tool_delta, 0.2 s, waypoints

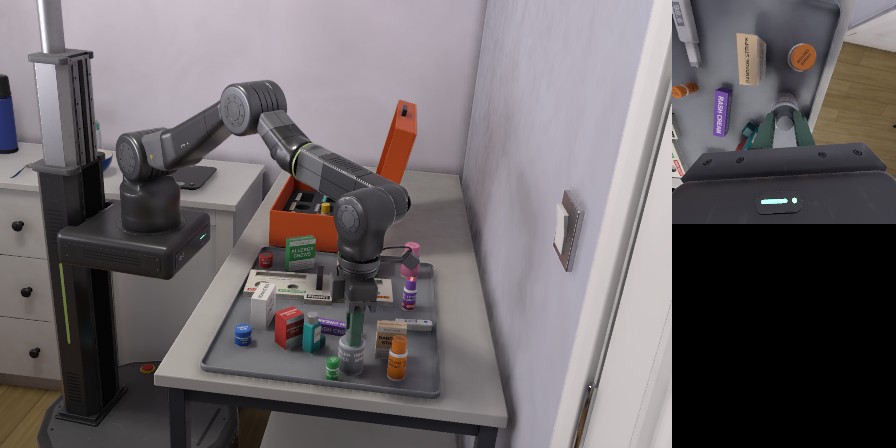R 67 604 978, 0 100 0, 15 0 -99, 26. Camera 1511, 2 38 92, 100 -6 0

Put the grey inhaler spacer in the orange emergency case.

R500499499500500500496
